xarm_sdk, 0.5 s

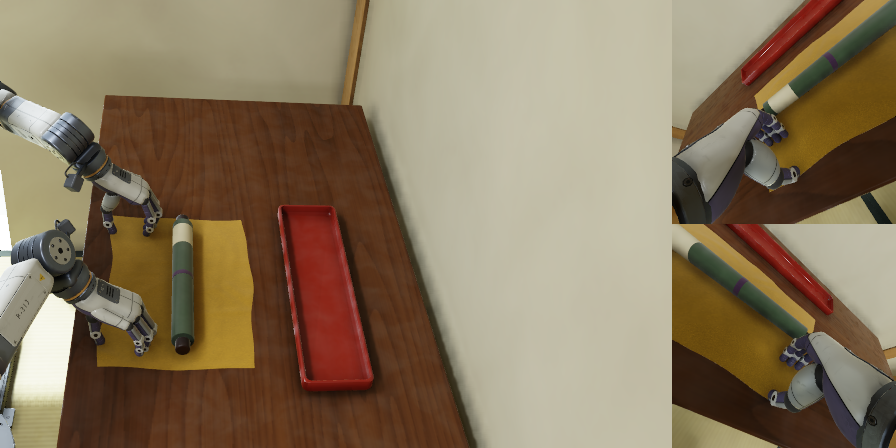R 467 -125 15, 1 1 -100, 100 -1 1, 49, tips 15 15 125, 21 79 125, 4 79 125, -12 79 122, -27 81 109. L 469 165 16, 1 0 -100, -100 1 -1, 48, tips 15 -15 124, 21 -78 125, 4 -78 125, -13 -79 122, -27 -81 109. Base. Camera 553 -1137 1080, 19 77 -61, 98 -14 13
right.set_servo_cartesian([466.7, -125.2, 14.8, 179.7, -0.3, 89.5])
right.set_gripper_position(430)
right.move_thumb(15.1, 15.0, 124.6)
right.move_index(21.0, 78.6, 125.5)
right.move_middle(4.0, 78.7, 125.2)
right.move_ring(-12.4, 78.7, 121.7)
right.move_little(-27.4, 80.9, 109.2)
left.set_servo_cartesian([469.2, 164.8, 16.4, -179.7, -0.3, -90.4])
left.set_gripper_position(428)
left.move_thumb(15.0, -14.8, 124.3)
left.move_index(20.7, -78.2, 125.2)
left.move_middle(3.9, -78.1, 125.0)
left.move_ring(-12.8, -78.7, 121.6)
left.move_little(-27.4, -80.9, 109.5)
base.move(0.0, 0.0, 0.0)

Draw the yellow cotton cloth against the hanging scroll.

right.set_servo_cartesian([467.8, -125.1, 13.8, 179.6, -0.3, 89.5])
right.set_gripper_position(334)
right.move_thumb(15.0, 21.3, 124.5)
right.move_index(21.0, 74.1, 125.5)
right.move_middle(4.0, 73.7, 125.2)
right.move_ring(-12.4, 74.2, 121.7)
right.move_little(-27.4, 75.9, 109.2)
left.set_servo_cartesian([470.8, 164.9, 13.7, -179.6, -0.3, -90.3])
left.set_gripper_position(331)
left.move_thumb(15.4, -20.5, 124.2)
left.move_index(20.7, -73.2, 125.2)
left.move_middle(3.9, -73.0, 125.0)
left.move_ring(-12.8, -74.2, 121.6)
left.move_little(-27.4, -76.9, 109.5)
base.move(0.0, 0.3, 0.0)
